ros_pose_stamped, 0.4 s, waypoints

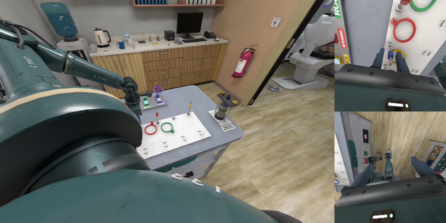R 351 -224 359, 0 0 -100, 0 -100 0, 110. L 257 472 87, 0 -1 -100, -40 -92 1, 33. Base. Head 46 44. Camera 86 60 546, 50 52 -69, 72 -69 0
right_pose: {position: {x: 0.3514, y: -0.2240, z: 0.3589}, orientation: {x: -1.000, y: 0.000, z: 0.000, w: 0.000}}
right_gripper: {position: 0.1100}
left_pose: {position: {x: 0.2567, y: 0.4716, z: 0.0871}, orientation: {x: 0.979, y: -0.205, z: 0.002, w: 0.005}}
left_gripper: {position: 0.0325}
base: {forward: 0.0000, left: 0.0000, turn_left: 0.000}
head: {pan: 0.811, tilt: 0.767}

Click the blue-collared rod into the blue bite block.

right_pose: {position: {x: 0.3513, y: -0.2240, z: 0.3588}, orientation: {x: -1.000, y: 0.000, z: 0.000, w: 0.000}}
left_pose: {position: {x: 0.2566, y: 0.4716, z: 0.0846}, orientation: {x: 0.979, y: -0.205, z: 0.003, w: 0.005}}
left_gripper: {position: 0.0000}
base: {forward: -0.0001, left: 0.0000, turn_left: 0.000}
